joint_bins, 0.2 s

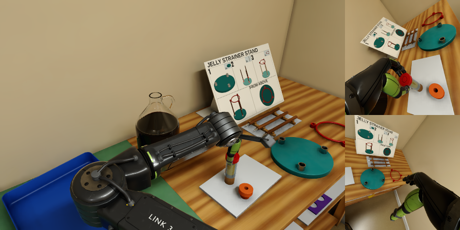R joints 132 29 -85 83 94 -98 55, 479 -113 402, 0 0 -100, 100 0 0, 96, tips 15 -12 123, 21 106 124, 4 106 125, -13 107 122, -28 104 102. L joints 106 73 -99 121 66 -58 46, 487 274 123, 14 -2 -99, -97 18 -14, 33, tips 14 -21 124, 24 -70 126, 5 -68 125, -10 -43 56, -22 -42 51. Torso joints 263. Base. Camera -123 326 639, 83 18 -53, 19 -98 -3

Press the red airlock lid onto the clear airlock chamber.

128 128 128 128 128 128 128 255 128 128 128 128 128 128 128 128 128 128 128 128 128 128 128 129 121 128 119 142 119 120 49 128 128 128 128 128 128 128 128 128 128 128 128 128 128 128 128 128 128 128
